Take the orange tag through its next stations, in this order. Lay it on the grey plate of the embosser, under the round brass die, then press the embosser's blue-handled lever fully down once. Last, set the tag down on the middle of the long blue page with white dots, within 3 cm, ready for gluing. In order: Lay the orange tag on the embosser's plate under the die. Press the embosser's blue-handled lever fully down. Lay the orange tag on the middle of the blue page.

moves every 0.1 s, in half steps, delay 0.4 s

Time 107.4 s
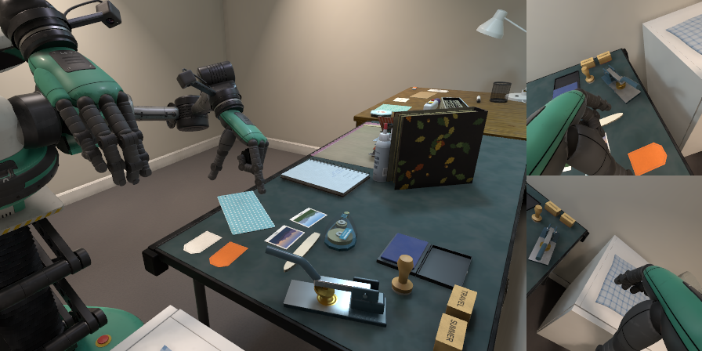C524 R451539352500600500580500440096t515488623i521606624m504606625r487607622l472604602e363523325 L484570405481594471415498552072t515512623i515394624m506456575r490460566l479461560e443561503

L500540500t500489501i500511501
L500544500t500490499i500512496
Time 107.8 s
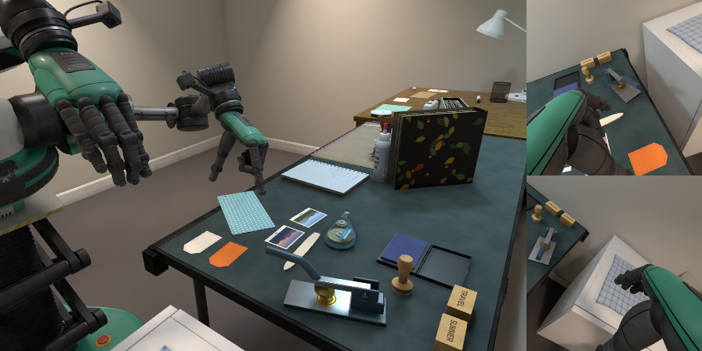C524 R451539352500600500580500440096t515488623i521606624m504606625r487607622l472604602e363523325 L484571405481594471415499552070t515511623i515396624m506456575r490460566l479461560e442561504

L498546500t500489484i499504492
L500544500t500495491i500503493
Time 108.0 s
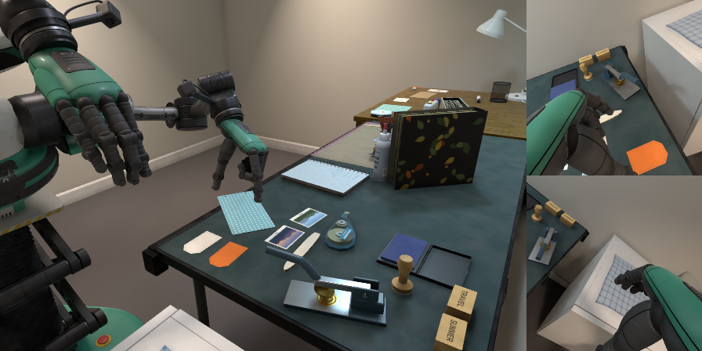C524 R451539352500600500580500440096t515488623i521606624m504606625r487607622l472604602e363523325 L484576405481594471415499552056t515502625i515405626m506456575r490460566l479461560e441562505

L500540500t500497495i500501498
L500534500t500497501i501506497m500500499r500500499l500500499
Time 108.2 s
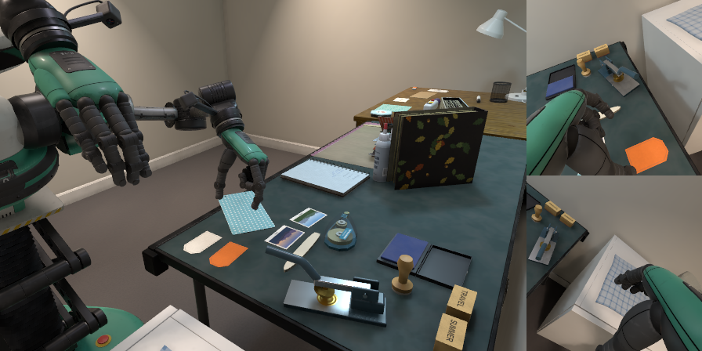C524 R451539352500600501580500440096t515488623i521606624m504606625r487607622l472604602e363523325 L484582405481594472415499552043t515494622i515416619m506456575r490460566l479461560e440562507

L498520500t500499498i500500499m500500499r500499500l500499500
L498506500t500497500i500503499l500500499
